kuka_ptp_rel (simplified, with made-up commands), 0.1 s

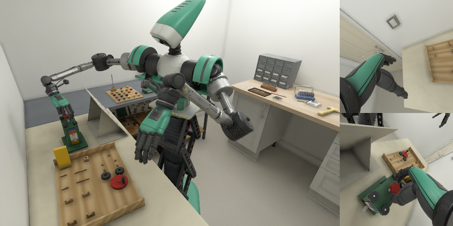R joints 64 80 -75 67 126 -88 -108, 376 -506 1054, 0 0 -100, 1 100 0, 46, tips 15 16 124, 24 77 125, 7 78 125, -10 41 65, -22 39 60. L joints 52 45 -27 114 47 -101 36, 495 226 1234, 0 0 -100, -100 0 0, 96, tips 15 12 123, 21 -106 124, 4 -106 125, -13 -107 122, -28 -104 102. Torso joints 417. Base. Camera 874 545 1631, -73 -48 -48, -55 83 2

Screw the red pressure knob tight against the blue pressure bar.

R: PTP_REL {A1 -0.54, A2 1.44, A3 -0.08, A4 2.84, A5 0.41, A6 1.25, A7 0.85}
R: GRIP(46.1)
